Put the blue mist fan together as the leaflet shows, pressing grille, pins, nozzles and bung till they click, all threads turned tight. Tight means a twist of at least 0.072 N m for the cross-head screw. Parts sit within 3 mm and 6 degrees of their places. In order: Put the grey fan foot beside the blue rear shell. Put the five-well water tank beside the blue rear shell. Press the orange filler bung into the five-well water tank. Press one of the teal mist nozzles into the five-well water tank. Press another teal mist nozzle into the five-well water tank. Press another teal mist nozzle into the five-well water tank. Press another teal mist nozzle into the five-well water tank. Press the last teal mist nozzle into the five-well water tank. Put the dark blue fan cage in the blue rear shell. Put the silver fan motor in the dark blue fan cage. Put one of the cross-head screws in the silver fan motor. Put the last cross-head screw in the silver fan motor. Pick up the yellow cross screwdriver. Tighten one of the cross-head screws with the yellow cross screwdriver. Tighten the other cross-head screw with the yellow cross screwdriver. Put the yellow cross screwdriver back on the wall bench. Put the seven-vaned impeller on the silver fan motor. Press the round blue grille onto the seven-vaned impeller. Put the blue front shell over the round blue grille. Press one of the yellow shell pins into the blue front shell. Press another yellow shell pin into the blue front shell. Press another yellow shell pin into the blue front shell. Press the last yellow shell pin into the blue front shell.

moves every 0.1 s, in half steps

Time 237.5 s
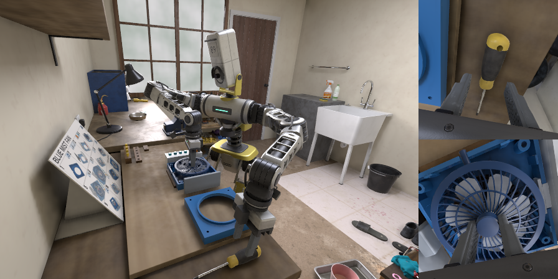C522 R486612453499600500472500596030e435537499 L527617348483598493540500409049e576555411

R500536500
R500530500
R500522500
R500512500
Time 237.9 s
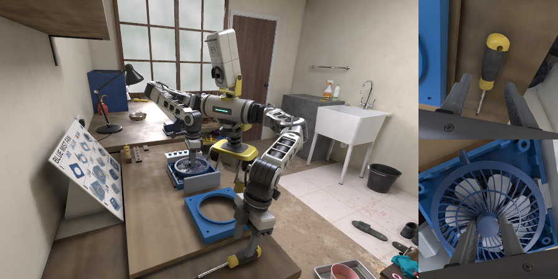C522 R486612453498600500472500596030e435537499 L527617348484598493540500409049e576555411

R500502500e503494500
R500500500
hold
hold
R501500501
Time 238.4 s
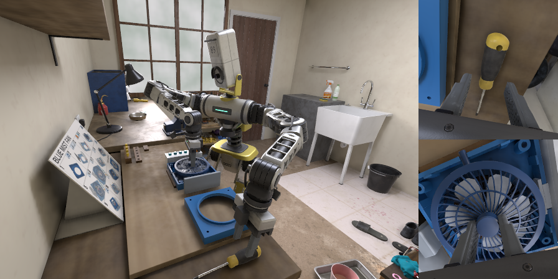C522 R486612453498600500472500596030e436536500 L527617348484598493540500409049e576555411

R504500501
R503500503503500500500
R501500501
hold
hold
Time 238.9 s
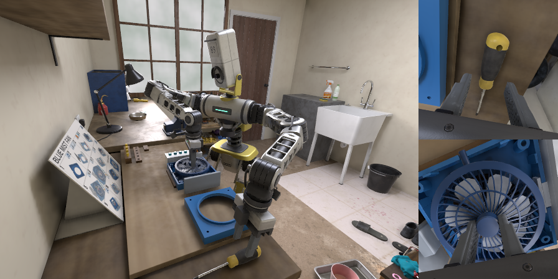C522 R486612453498600500472499596030e436536499 L527617348484598493540500409049e576555411

R500500500500500500516
hold
R500500500
hold
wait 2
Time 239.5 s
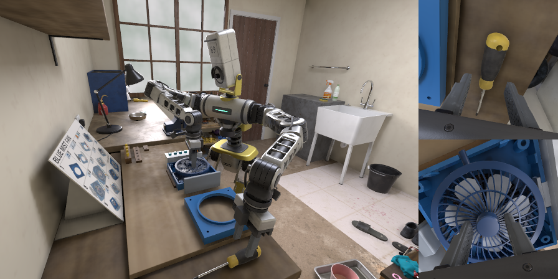C522 R486612453498600500472499596046e436536499 L527617348484598493540500409049e576555411

R500482500 L499486499
R499462501 L496474502501496501500
R492450503 L487474512503482500500
R479450508 L476484524504466498497
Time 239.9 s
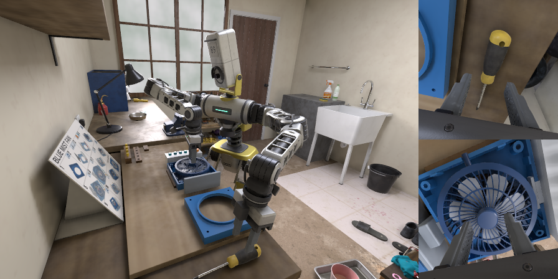C522 R486605453499600500472499596046e435533501 L526613349484598493546501411049e576553411

R452464519 L463490536505450497500
R427480529 L455490545507436495497
R409490537 L449488551508430497500
R402492539 L449488551508428497500
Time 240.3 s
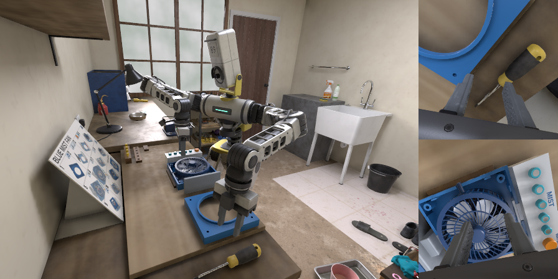C522 R471600459499600500472500596046e426532513 L517611358490599492579503439043e574549412

R399492539501500499500 L451488550508428497500e468476506
R399494539 L449488551508428497496e462478507
R399494539500500500500 L448488553508426497500e458480508
R399492539 L449490554510426498500
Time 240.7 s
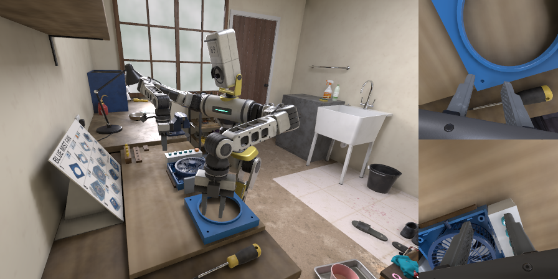C522 R449598467500600500472500596046e417535531 L505608369496600494599503489039e566544413

R398492540 L453488550508432497500
R399494539 L456490544508438497500
R404494536500500500500e491510559 L465492533507452498500
R413494532 L477496523503470500497
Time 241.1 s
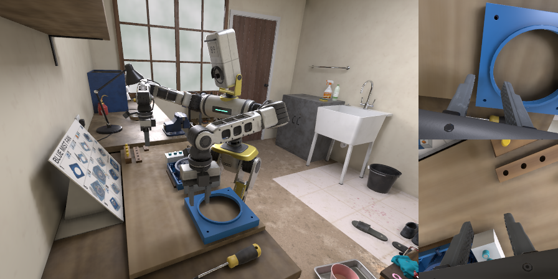C522 R427597475500600500472500596046e413539546 L496606379500600499594500534039e558542415

R435494525 L491498510501486499500
R457496518
R479498508 L501500499501498501500
R493500502
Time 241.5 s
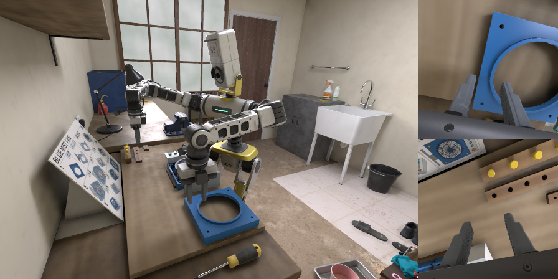C522 R417596479500600500472500596046e413541551 L495606380500600500592500540036e557542416

L500500500
hold
hold
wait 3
L500514500
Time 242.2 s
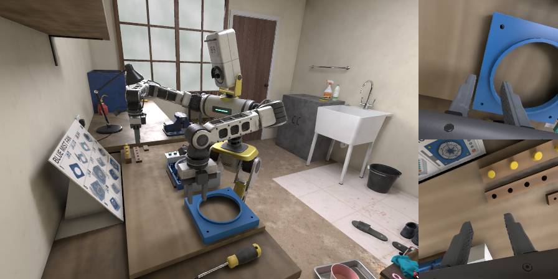C522 R417596479500600500472500596046e413541551 L495606380500600500592500540036e557542415

L501528499
L501542499
L501546499
L500542500
